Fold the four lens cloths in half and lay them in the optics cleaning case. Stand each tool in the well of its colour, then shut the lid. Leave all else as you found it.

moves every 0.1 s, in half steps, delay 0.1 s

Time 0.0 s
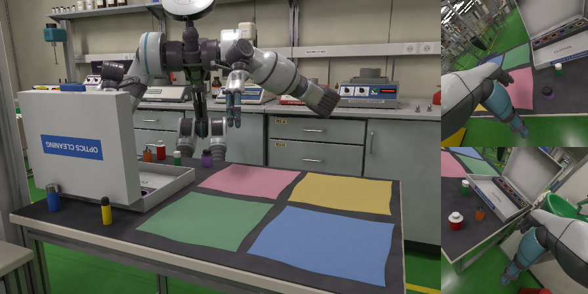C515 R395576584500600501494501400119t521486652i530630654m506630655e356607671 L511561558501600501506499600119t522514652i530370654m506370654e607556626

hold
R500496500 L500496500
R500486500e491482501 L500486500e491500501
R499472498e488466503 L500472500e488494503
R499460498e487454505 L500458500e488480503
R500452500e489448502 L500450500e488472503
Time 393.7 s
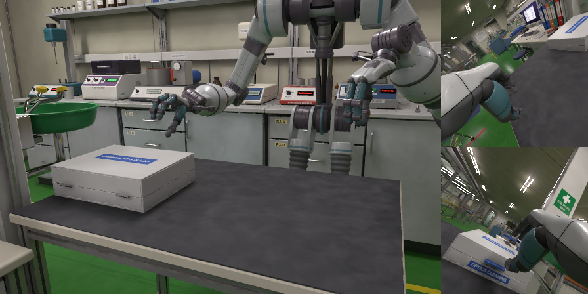C515 R450562551467564430472423443069t521514653i530603655m506603654e517552708 L591550485488598487566517573045t521474653i530409655m506409655e702561556

R511460526515500494500t500498500i500501500m500501500
R512462523513500495500t500496500i500504500m500504500
R511466519511500496500t500499500i500501500m500501500
R508474514507498496500t500496500i500504500m500504500
R503484510505500497500t500493500i500507500m500507500
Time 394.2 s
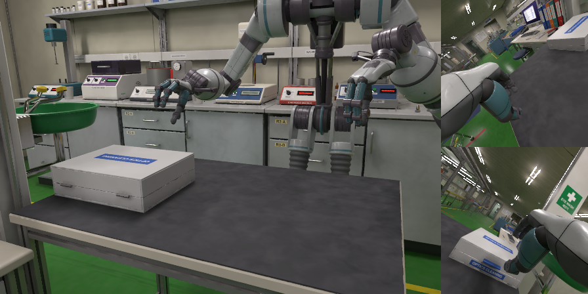C515 R453552557471573438469432434076t521510653i530606655m506606654e508540717 L591551485489598487566517573045t521474653i530409655m506409655e702561556

Rt500490500i500510500m500510500
Rt500489500i500511500m500511500
R500500500t500489500i500510500m500511500
Rt500490499i500510499m500511500
Rt500490498i500506500m500510500
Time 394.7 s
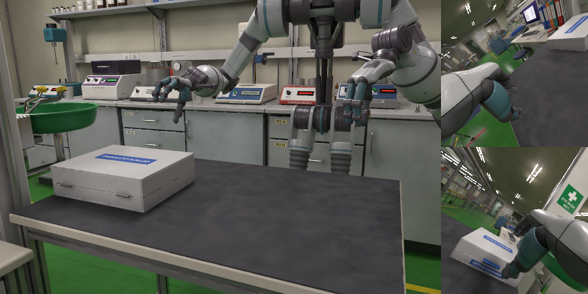C515 R453551558471574440468433433104t521496653i530620655m505620654e506537719 L591551485489598487566517573045t521474653i530409655m506409655e702561556

Ri500504500
Ri500503499
hold
Ri500503499
hold
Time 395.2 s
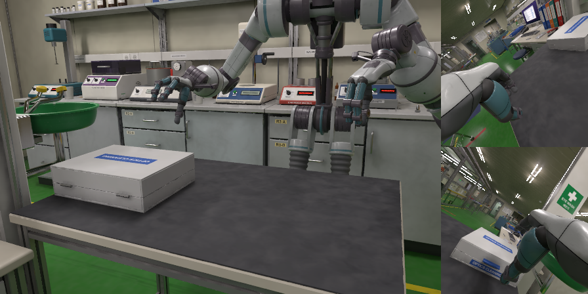C515 R453551558471574439468433433119t521486652i530625655m505630654e506537719 L591551485489598487566517573045t521474653i530409655m506409655e702561556

hold
hold
hold
hold
hold
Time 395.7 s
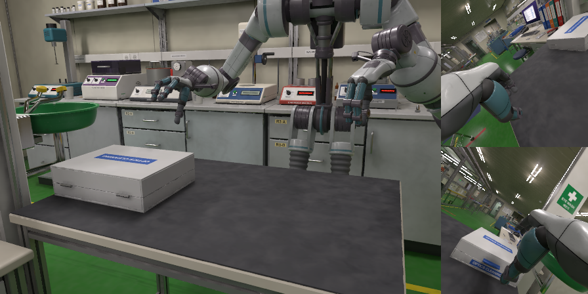C515 R453551558471574439468433433119t521486652i530629654m505630654e506537719 L591551485489598487566517573045t521474653i530409655m506409655e702561556

hold
hold
hold
